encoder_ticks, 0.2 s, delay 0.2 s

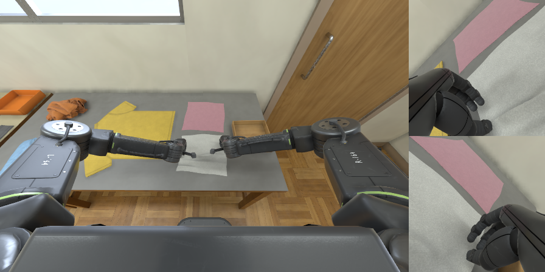R joints 72 31 -117 101 19 -61 104, 501 -98 813, 4 0 -100, 100 0 4, 6, tips 10 32 104, 21 51 103, 2 50 103, -11 53 102, -23 54 92. L joints 71 34 -117 105 17 -63 105, 481 108 814, 3 0 -100, -100 0 -3, 22, tips 13 -22 105, 18 -56 106, 3 -57 105, -11 -57 102, -24 -58 92. Torso joints 786. Base. Head 0 54. Camera 127 0 1446, 58 0 -82, 0 -100 0
2865,2401,719,3192,2265,1356,3233,6,10,32,104,21,51,103,2,50,103,-11,53,102,-23,54,92,2855,2437,719,3245,2241,1334,3239,22,13,-22,105,18,-56,106,3,-57,105,-11,-57,102,-24,-58,92,786,0,0,2048,2049,2668

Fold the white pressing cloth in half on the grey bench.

2866,2411,719,3215,2259,1342,3237,29,11,16,105,20,62,105,3,62,105,-11,62,102,-23,64,92,2857,2439,721,3250,2244,1331,3237,34,13,-13,105,18,-65,106,3,-65,105,-11,-65,103,-24,-67,92,786,0,0,2048,2049,2667
